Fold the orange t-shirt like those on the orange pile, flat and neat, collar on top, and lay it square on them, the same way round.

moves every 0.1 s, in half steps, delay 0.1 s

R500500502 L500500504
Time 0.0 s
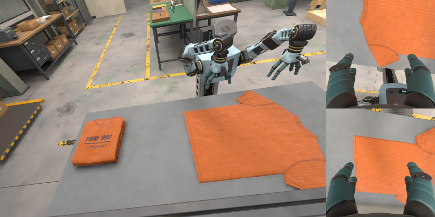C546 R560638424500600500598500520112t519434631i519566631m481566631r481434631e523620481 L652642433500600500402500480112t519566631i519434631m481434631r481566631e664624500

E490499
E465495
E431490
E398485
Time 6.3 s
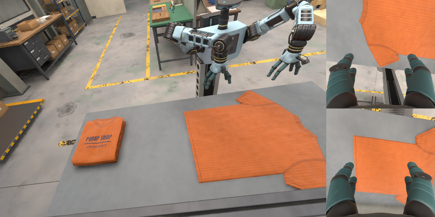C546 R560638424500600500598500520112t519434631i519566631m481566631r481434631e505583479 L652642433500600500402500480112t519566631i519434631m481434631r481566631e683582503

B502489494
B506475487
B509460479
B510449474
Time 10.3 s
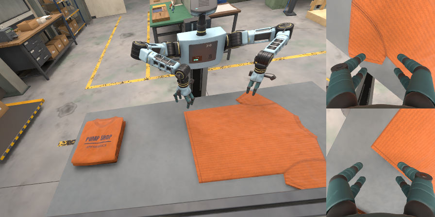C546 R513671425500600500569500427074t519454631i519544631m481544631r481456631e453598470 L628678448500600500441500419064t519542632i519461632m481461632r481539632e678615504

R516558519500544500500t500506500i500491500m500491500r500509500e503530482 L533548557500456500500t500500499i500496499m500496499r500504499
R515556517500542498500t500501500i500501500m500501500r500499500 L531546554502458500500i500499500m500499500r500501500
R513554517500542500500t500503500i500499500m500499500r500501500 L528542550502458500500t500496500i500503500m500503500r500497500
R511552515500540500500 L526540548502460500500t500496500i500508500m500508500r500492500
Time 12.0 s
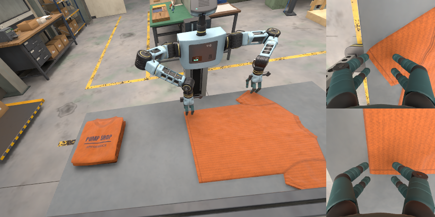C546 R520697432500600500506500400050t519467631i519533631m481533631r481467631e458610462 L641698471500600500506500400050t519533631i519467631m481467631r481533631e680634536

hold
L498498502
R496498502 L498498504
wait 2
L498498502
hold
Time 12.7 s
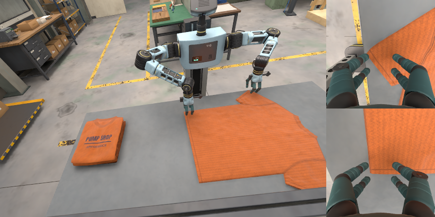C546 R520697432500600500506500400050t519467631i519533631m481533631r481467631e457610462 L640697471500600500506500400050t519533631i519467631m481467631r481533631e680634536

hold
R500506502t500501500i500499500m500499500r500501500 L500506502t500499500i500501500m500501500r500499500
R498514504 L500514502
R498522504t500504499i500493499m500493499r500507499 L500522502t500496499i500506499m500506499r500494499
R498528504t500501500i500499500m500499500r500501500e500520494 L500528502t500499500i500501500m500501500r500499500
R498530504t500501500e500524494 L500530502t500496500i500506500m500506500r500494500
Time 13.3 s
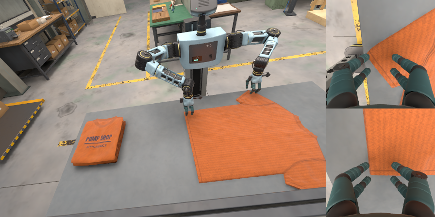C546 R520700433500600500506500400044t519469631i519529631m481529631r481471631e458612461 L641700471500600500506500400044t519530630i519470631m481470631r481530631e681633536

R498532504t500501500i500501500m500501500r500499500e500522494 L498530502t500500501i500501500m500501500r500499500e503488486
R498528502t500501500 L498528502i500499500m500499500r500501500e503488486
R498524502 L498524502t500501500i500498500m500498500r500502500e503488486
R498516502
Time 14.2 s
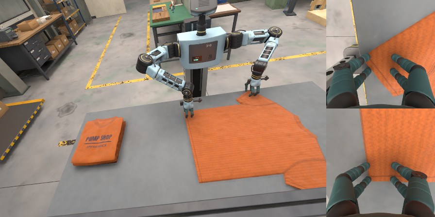C546 R520706433500600500506500400044t519470631i519530631m481530631r481470631e458615460 L641706471500600500506500400044t519530631i519470631m481470631r481530631e681632533

R498504500 L498506500
R498506502 L498506502
hold
Lr500501501
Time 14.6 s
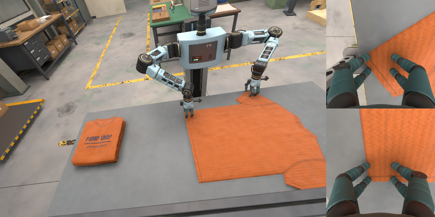C546 R520707433500600500506500400044t519470631i519530631m481530631r481470631e458615460 L641707471500600499506499400043t519530631i519470631m481470631r481530631e681631533

hold
hold
R500502500t500503500i500496500m500496500r500505500 L498504500t500497500i500505500m500505500r500495500
R500502498t500510498i500486497m500486497r500515497 L500504498t500491498i500514497m500515497r500485497
R500504496t500518495i500473492m500473492r500527492 L500504496t500482495i500527491m500527491r500473491
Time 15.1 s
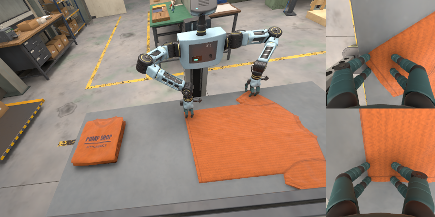C546 R520707433500600500506500400042t519471631i519529631m481529631r481472631e458615460 L641707471500600499506499400041t519529631i519472631m481472631r481528631e681631533

R500502496t500524491i500464484m500464484r500535484 L500504496t500475491i500535484m500534484r500465484
R500500496t500518494i500474489m500474489r500525489 Lt500482494i500524489m500524489r500475489
Rt500509498i500488496m500486495r500512495 L498498498t500491498i500511496m500512495r500487495
R498500498t500503500i500496500m500492498r500507498 L500498498t500497500i500504500m500506499r500493498
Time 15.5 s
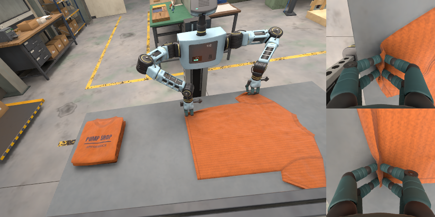C546 R520707432500600500506500400001t519489626i519506624m481510626r481492626e459616460 L641708470500600500506500400001t519512626i519495624m481492625r481509625e681631532

R498500496t500497503i500505504m500502503r500497503 L500498496t500503503i500494505m500497503r500503503
R500500494t500492503i500513505m500510504r500489504 L500500496t500508504i500486506m500489505r500510505
R500500494t500494503i500512505m500509504r500490504 L500500494t500506504i500487506m500490505
R500500496t500496502m500508503r500492503 Lt500506504r500509504
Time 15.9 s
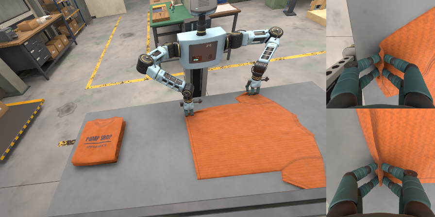C546 R520707431500600500506500400008t519486629i519510628m481512628r481488628e459616459 L641707470500600500506500400007t519513628i519490628m481489628r481511628e681631531

R500502496i500504502m500505502r500497501 L500502494t500504502i500497501r500505502
R500502496t500506498i500491498m500492498r500510497 L500504494t500497499i500509497m500508498r500493498
R500502494t500514495i500480492m500480492r500522491 Lt500490496i500518493m500518493r500483493
Rt500521490i500470483m500470483r500532483 L500504494t500484493i500526487m500526487r500475488
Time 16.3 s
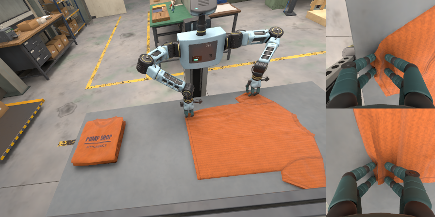C546 R520707430500600500506500400011t519485630i519512629m481513629r481486630e459616459 L641707469500600499506499400012t519514630i519486630m481486630r481513630e682631530

R500500496t500519490i500473483m500472483r500528483 L500502498t500483492i500526485m500526485r500474485
R500500498t500517492r500527484 L500500498t500484492m500525485r500475485
R500500496 L500500496i500524486r500474485
R500500496m500473483 Lt500483492i500525485m500527484r500474484
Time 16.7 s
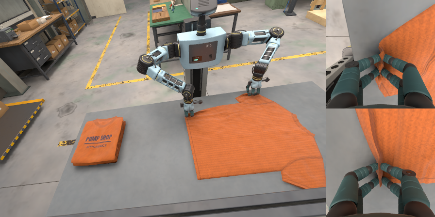C546 R520707429500600500506500400000t519490628i519506627m481508628r481491628e459616459 L641707468500600500506500400000t519510628i519493627m481492628r481508628e682631529

R500500496t500517491i500475484m500472483r500527483 L500500494t500483491i500525484m500527483r500473483
R500500496 L500500496
R500500496 L500500496t500482491i500526484
Ri500474484r500528483
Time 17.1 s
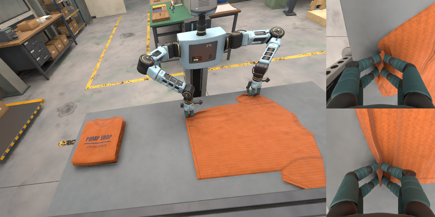C546 R520707428500600500506500400000t519490628i519507627m481508628r481491628e460616459 L641707467500600500506500400000t519510628i519493627m481491629r481508628e682630528

hold
Rm500472482
hold
Rt500518491r500528482 Lm500528482
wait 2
R498496502 L500494502
R498490502 L498488502
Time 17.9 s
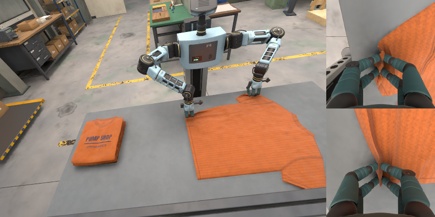C546 R520707428500600500506500400000t519490628i519506628m481508629r481491629e460616459 L641707466500600500506500400000t519510629i519493628m481491629r481508628e682630528

R498484504i500474483 L498480504
R499480506 L499476506
R499478508 L499472508
R499478510 L499474510
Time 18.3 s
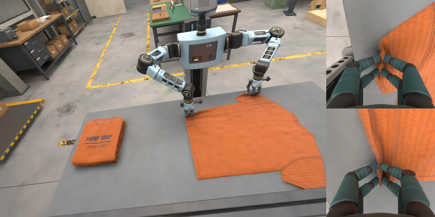C546 R520704429500600500506500400000t519490628i519506628m481508629r481491629e459615459 L641704467500600499506499400000t519510629i519494628m481491629r481508628e682631530

R497480512 L497476514
R497484512 L499478514
R497488512 L499482514
R499492512 L497486512
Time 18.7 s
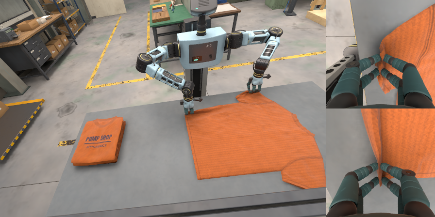C546 R520701430500600500506500400000t519490628i519506628m481508629r481491629e458614461 L641700469500600499506499400000t519510629i519494628m481491629r481508628e681631533

R499494508
Li500526483
hold
hold
L500498502
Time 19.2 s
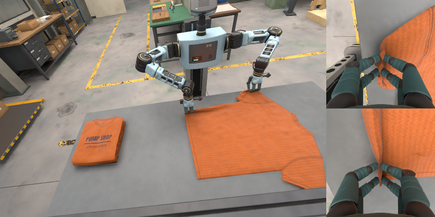C546 R520701431500600500506500400000t519490628i519506628m481508629r481491629e457614461 L641699470500600500506500400000t519510629i519494628m481491629r481508628e681631534

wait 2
L498498502
hold
B496500500
B485500500
B469500500
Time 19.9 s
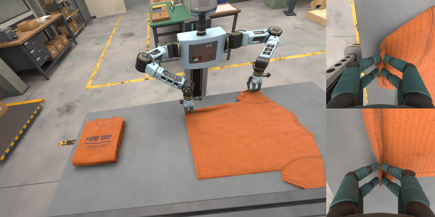C546 R520701432500600501506501400000t519490628i519506628m481508629r481491629e457614463 L641699470500600500506500400000t519510629i519494628m481491629r481508628e681631536

B455500500
B445500500
B441500500
B444500499
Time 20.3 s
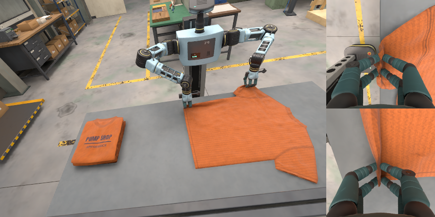C546 R519700452500600500506500400000t519490628i519506628m481508629r481491629e456614484 L639699490500600499506499400000t519510629i519494628m481491629r481508628e680631558

B452500499
B464500500
B480500500
hold
